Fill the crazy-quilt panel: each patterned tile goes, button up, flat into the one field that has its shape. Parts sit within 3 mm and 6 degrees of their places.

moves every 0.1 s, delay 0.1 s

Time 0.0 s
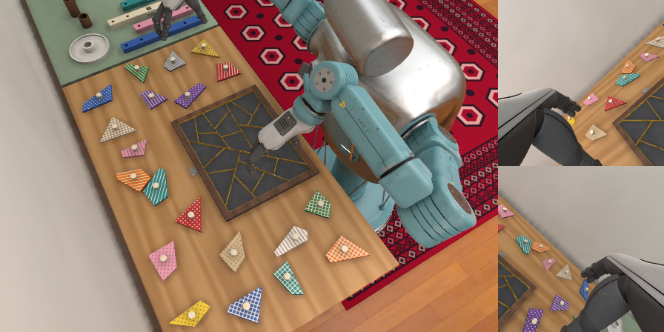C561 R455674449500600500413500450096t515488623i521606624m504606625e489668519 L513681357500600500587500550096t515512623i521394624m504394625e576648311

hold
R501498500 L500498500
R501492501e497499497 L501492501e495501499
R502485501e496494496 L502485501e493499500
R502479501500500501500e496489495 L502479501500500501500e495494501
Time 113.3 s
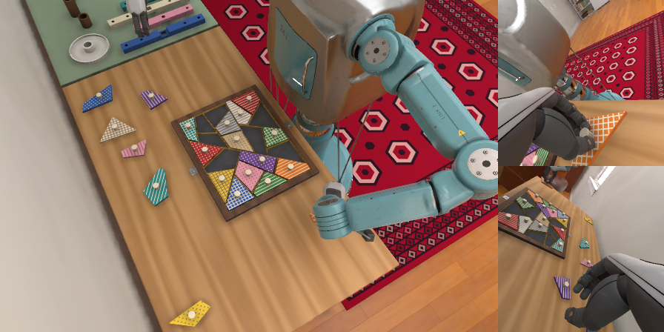C561 R418702480500600500509500400025t515527624i521567625m504566625e458659558 L549728347500600499478499402007t515466624i521441626m504446625e604655333

L473500557501509500500
L473500557500509500500
L474500558501508500500
L473501556501508500500
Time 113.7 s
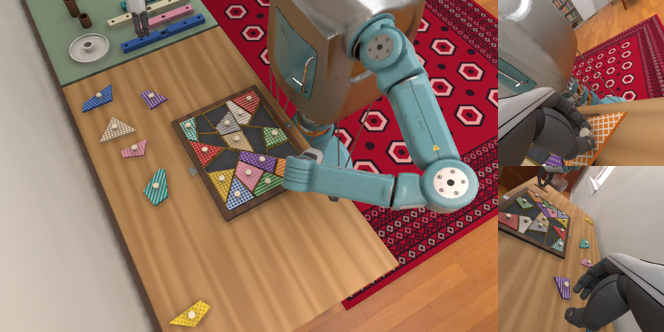C561 R418702480500600500509500400025t515527624i521567625m504566625e458659558 L535729374501600499464499407007t515466624i521441626m504446625e585670330

L474502554501508500500
L479508546500507501500
L485515532500505501500
L492519518501503500500
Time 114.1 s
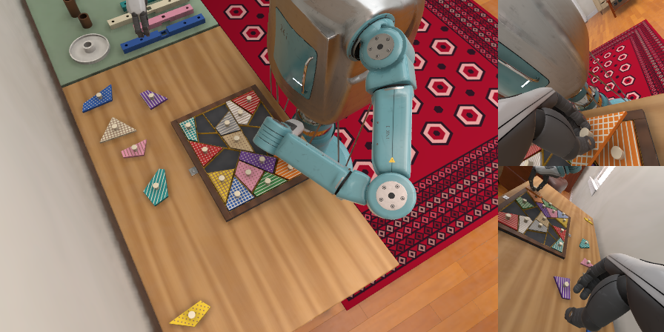C561 R418702480500600500509500400025t515527624i521567625m504566625e458659558 L525731394500600499454499411007t515466624i521441626m504446625e566683333

L497517507501501500500
L500512501
hold
L500501500
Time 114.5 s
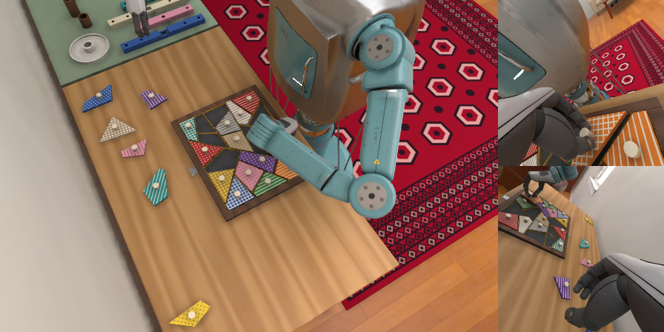C561 R418702480500600500509500400025t515527624i521567625m504566625e458659558 L524737397500600500453500412007t515466624i521441626m504446625e565686335

hold
hold
L499503500500499500500
L499505500
L499507500500499500500
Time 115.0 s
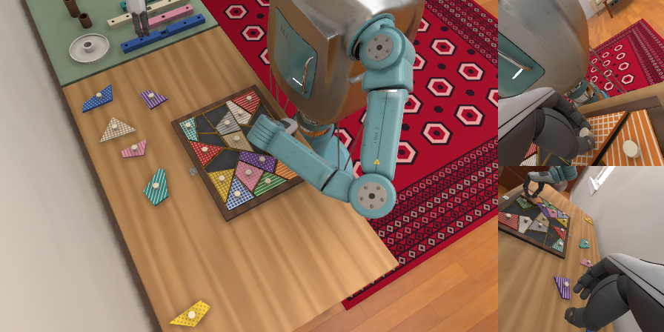C561 R418702480500600500509500400025t515527624i521567625m504566625e458659558 L524737397500600500453500412007t515466624i521441626m504446625e565686335

L499508500
hold
L500502500
hold
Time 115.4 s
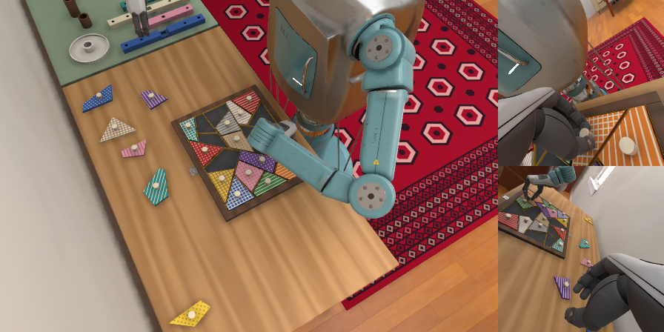C561 R418702480500600500509500400025t515527624i521567625m504566625e458659558 L523740397500600500454500411007t515466624i521442626m505446625e565687336

hold
L500500500t500498500i500502500
Lt500499500i500500501m500501500
Lt500501500i500499500m500499500
L500500500t500502500i500498500m500498500
Lt500502500i500497500m500497500
L500499500t500503500i500496500m500496500
L500496500t500507500i500491500m500489500
